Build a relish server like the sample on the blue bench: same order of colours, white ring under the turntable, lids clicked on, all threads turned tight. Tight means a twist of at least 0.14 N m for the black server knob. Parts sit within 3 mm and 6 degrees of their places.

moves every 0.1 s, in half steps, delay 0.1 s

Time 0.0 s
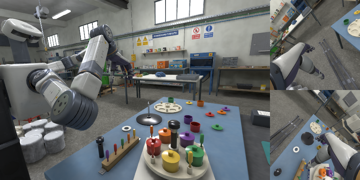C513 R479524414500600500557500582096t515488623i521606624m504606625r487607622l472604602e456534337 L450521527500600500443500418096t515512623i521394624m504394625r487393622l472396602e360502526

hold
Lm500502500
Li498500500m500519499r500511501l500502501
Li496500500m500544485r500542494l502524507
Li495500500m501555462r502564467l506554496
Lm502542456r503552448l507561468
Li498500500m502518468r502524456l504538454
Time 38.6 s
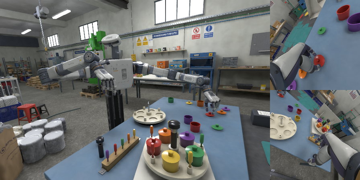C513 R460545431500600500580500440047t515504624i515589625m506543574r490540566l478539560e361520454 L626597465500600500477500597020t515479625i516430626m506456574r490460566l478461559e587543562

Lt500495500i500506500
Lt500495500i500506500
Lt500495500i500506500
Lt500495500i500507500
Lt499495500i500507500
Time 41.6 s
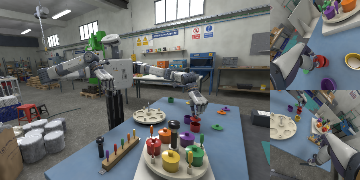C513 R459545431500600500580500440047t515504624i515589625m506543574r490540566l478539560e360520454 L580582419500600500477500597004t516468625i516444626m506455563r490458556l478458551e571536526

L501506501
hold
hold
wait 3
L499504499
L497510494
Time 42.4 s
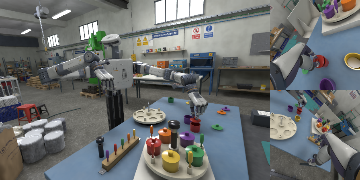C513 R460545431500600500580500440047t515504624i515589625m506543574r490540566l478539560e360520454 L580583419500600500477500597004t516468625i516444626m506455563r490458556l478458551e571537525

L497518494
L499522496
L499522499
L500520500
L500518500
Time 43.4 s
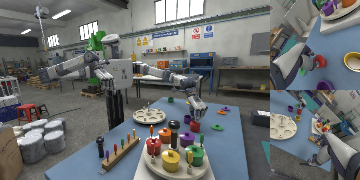C513 R459545432500600499580499440047t515504624i515589625m506543574r490540566l478539560e360520454 L580589418501600498477502597004t516468625i516444626m506455563r490458556l478458551e569540524

L500526500
L500528500
Lt501485495r499499499
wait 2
L501496499
L499482501
L490452504
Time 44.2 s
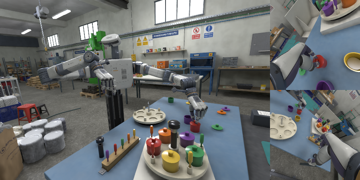C513 R459545432500600499580499440047t515504624i515589625m506543574r490540566l478539560e360520454 L580588418500600499477501597004t515469625i516444626m506455563r489457556l478458551e569540524

L476426512
L449424525
L425446534
L410470540e521490524
L406486541e515494519
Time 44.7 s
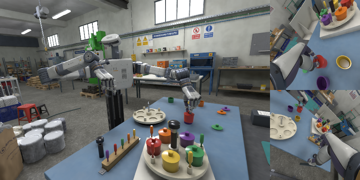C513 R459545432500600499580499440047t515504624i515589625m506543574r490540566l478539560e360520454 L570574423500600499477501597004t515469625i516444626m506455563r489457556l478458551e574535529

L403496544e510498513
L400498544500500500500
L400498544
L402500542
L403506541
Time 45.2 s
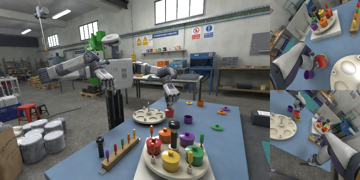C513 R459545431500600500580500440047t515504624i515589625m506543574r490540566l478539560e360520454 L544572434501600498477502597004t515469625i516444626m506455563r489457556l478458551e576535532

L412512538
L436520529
L463524516
L484522507
L496514501
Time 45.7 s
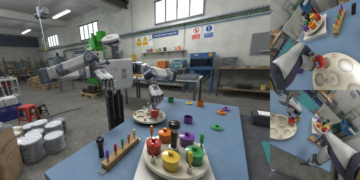C513 R459545431500600500580500440047t515504624i515589625m506543574r490540566l478539560e360520454 L525575442501600498477502597004t515469625i516444626m506455563r489457556l478458551e574539530

hold
hold
L500500500
hold
hold
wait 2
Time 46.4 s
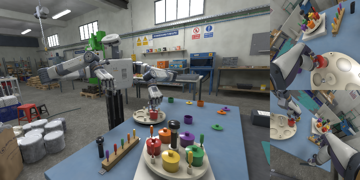C513 R459545431500600500580500440047t515504624i515589625m506543574r490540566l478539560e360520454 L525577442500600499477501597004t515469625i516444626m506455563r489457556l478458551e573540530

hold
L501500499
hold
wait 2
L496500499497500497500
L493498498496500496500
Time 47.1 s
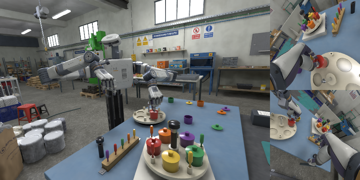C513 R460545431500600500580500440047t515504624i515589625m506543574r490540566l478539560e360520454 L525577442501600499477502597004t515469625i516444626m506455563r489457556l478458551e573540530

L493500498
L494500500499500499500
hold
hold
hold
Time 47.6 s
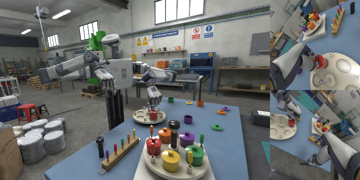C513 R460545431500600500580500440047t515504624i515589625m506543574r490540566l478539560e360520454 L524577442503600497477504597004t515469625i516444626m506455563r489457556l478458551e573540529

L499500499
L499502499e500492497
L497506497
L499506499
L499510499
L500510500
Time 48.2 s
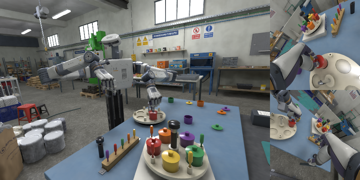C513 R459545431500600500580500440047t515504624i515589625m506543574r490540566l478539560e360520454 L523578442503600497477504597004t515469625i516444626m506455563r489457556l478458551e573539529

L500510500
L500508500
L500508500
L500508500
L500504500
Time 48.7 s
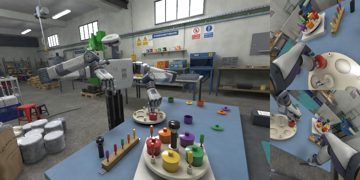C513 R459545431500600500580500440047t515504624i515589625m506543574r490540566l478539560e360520454 L523581441503600497477504597004t515469624i516444626m506455563r489457556l478458551e572541529

L500502500501500499500
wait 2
Lt501492498i501508497
L500500500t501500500i500501500
Lt500502500i500498500
Lt500504500i500496500
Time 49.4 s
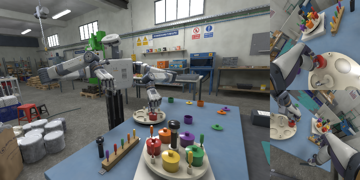C513 R459545431500600500580500440047t515504624i515589625m506543574r490540566l478539560e360520454 L523581441503600497477504597006t515470625i516443626m506455563r489457556l478458551e572541529

Lt500510500i499487499m500500502r500501502l500501501
L500496500t500514499i499482498m500502506r501503503l501502505
L501474501t500507500i499487499m500501504r500502506l500501503
L507452502t500501500i500495500m500501507r500501504l501502505
L532450508500498500500m500500506l500500503
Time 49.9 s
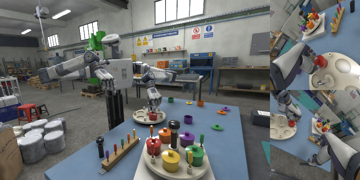C513 R460545431500600500580500440047t515504624i515589625m506543574r490540566l478539560e360520454 L523578442503600497477503597025t515482624i515426625m506456568r490460560l478459554e572540529

L559468515500496500500r500500502l500500502
L589488520500494500500i500501500m500500503r500500502l500500502
L603502523501494501500r500500502e540492564
L614510526501494501500r500500502e539492568
L611512526500494500500r500500502l501500501e534496570
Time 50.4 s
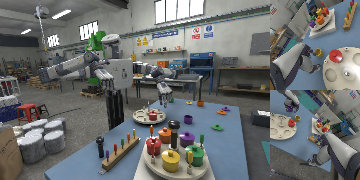C513 R460545431500600500580500440047t515504624i515589625m506543574r490540566l478539560e360520454 L543573446503600498473503596023t515479625i515427625m507457574r490460563l478460558e580536539

L611514526500494500500r500500502e529500567
L611512526501494501500r500500502e523498561
L611512526501492501500l500501501e519496557
L611512526500492500500e516496554
L610512524500494500500e512496544
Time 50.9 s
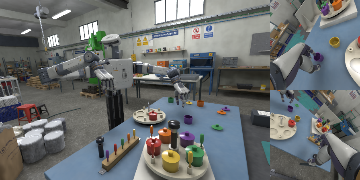C513 R460545431500600500580500440047t515504624i515589625m506543574r490540566l478539560e360520454 L573576453502600498467502594023t515479625i515427625m507457574r490460566l478461560e587535555

L610512524500494500500
L613512524500494500500
L613512527501494501500
L611512526501492501500
L611512526500492500500
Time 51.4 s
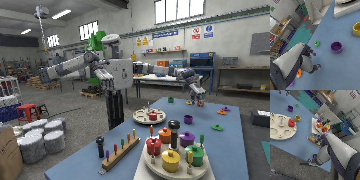C513 R460545431500600499580500440047t515504624i515589625m506543574r490540566l478539560e360520454 L602579460501600499462501593023t515479625i515427625m507457574r490460566l478461560e589535565

L610512524500494500500
L611512526500494500500e500496497
L609512526500494500500e499498487
L610510524500492500500e496498476
L610516524500492500500e492502463
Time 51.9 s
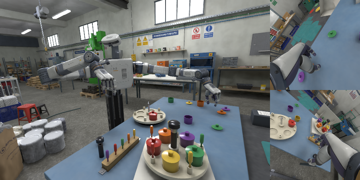C513 R459545431500600499580500440047t515504624i515589625m506543574r490540566l478539560e360520454 L631582466500600500457500590023t515479625i515427625m507457574r490460566l478461560e589535565

L602518521499494499500e491502450
L575528517500496500500
L545530509
L520524503
L507516502500498497500
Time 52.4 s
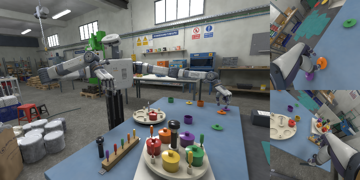C513 R460545431500600499580500440047t515504624i515589625m506543574r490540566l478539560e360520454 L651589471499600500453500588023t515479625i515427625m507457574r490460566l478461560e586536553

hold
hold
hold
hold
L499514501t500495500i500505500
L496526504501500501500
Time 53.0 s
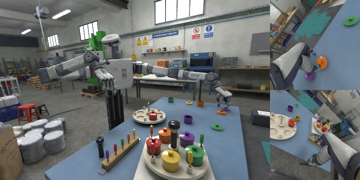C513 R459545431500600500580500440047t515504624i515589625m506543574r490540566l478539560e360520454 L651590471500600500453501588022t515479625i515427625m507457574r490460566l478461560e586537553

L496532504t500495500i500505500
L499530501t500495500i500505500
L500524500t500495500i500505500
L500512500t500495500i500505500
Lt500495500i500506500
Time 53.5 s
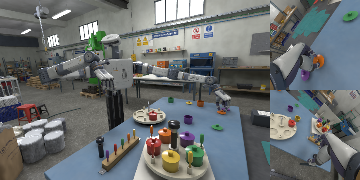C513 R460545431500600500580500440047t515504624i515589625m506543574r490540566l478539560e360520454 L651597471500600500453500588011t515472625i515434626m507457574r490460566l478461560e585540552

L500502500t500496500i501506500
Lt500495500i501506500
Lt500499500i500502500
Lt500495498i500506498m500500499r500500499l501500499
Lt501490496i502510496m500500497r500500497l501500497
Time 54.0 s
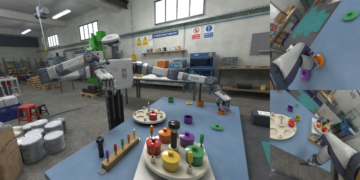C513 R459545431500600500580500440047t515504624i515589625m506543574r490540566l478539560e360520454 L651597471500600500453500588004t515468625i516440626m507457574r490460566l478461560e585540552

Lt501486495i502513495
L499496501500502500500m500500497r500500497
L499482504500506500500m500500497r500500497l501499497
L497466508500510500500m500500497
L488456528500522500500m500500497r500500497
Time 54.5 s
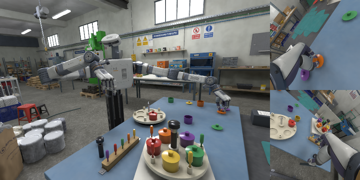C513 R460545431500600500580500440047t515504624i515589625m506543574r490540566l478539560e360520454 L651596472500600500454500589002t515467624i516442625m507456570r490460562l479461556e585540553

L477454548500532500500m500500497r500500497l500500498
L472462566500538500500
L468470573500540500500t502487496m500500497r500499497l500500498e514490589
L466476574499538501500e511488584
L465480573499538501500m500500497l500499498
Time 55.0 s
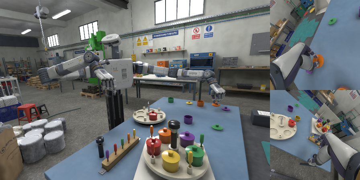C513 R460545431500600500580500440047t515504624i515589625m506543574r490540566l478539560e360520454 L644585486501600500483500599002t515467624i516442625m507456566r490460558l479460553e590536575

L465480573500540503500
L466480574501540501500m500499498r500499499l500499499
L468482573501538501500
L468488570499536501500
L477504553499528501500r499498499l500499500
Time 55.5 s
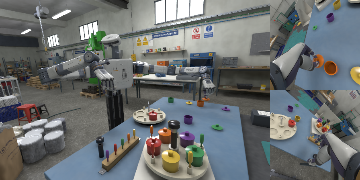C513 R460545431500600500580500440047t515504624i515589625m506543574r490540566l478539560e360520454 L636581504501600500515500599003t515467624i516442625m507455563r490458556l478459551e590534589

L485516537501518501500
L491518517
L497512506
L499508501
hold
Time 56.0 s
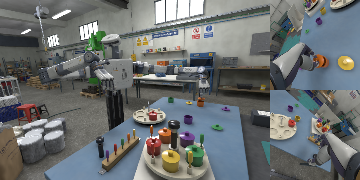C513 R460545431500600500580500440047t515504624i515589625m506543574r490540566l478539560e360520454 L632583512501600500529500596003t515467624i516442625m507455563r490457556l478458551e589533595

hold
hold
L501500499500502500500
L499508499
L494514500499500501500
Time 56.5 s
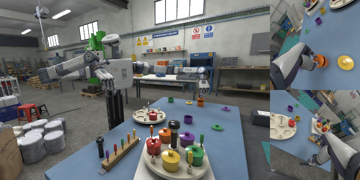C513 R460545431500600500580500440047t515504624i515589625m506543574r490540566l478539560e360520454 L632584512500600500529500596003t515467624i516442625m507455563r490457556l478458551e589534595

L494520500
L497522500
L500522500
L500520500
L500518500
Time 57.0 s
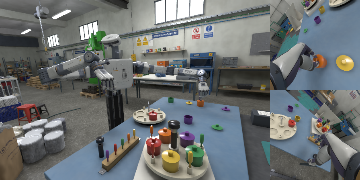C513 R459545431500600500580500440047t515504624i515589625m506543574r490540566l478539560e360520454 L632589512500600499529501596003t515467624i516442625m507455563r490457556l478458551e589535595

L500520500
hold
L501520499
L503522500
L501524501
hold
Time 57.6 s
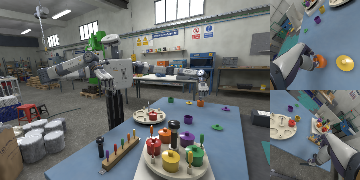C513 R459545432500600499580499440047t515504624i515589625m506543574r490540566l478539560e360520454 L631589512500600498529501596003t515467624i516442625m507455563r490457556l478458551e589536595

hold
hold
L503492500
L499476499
L485454490
L462438484
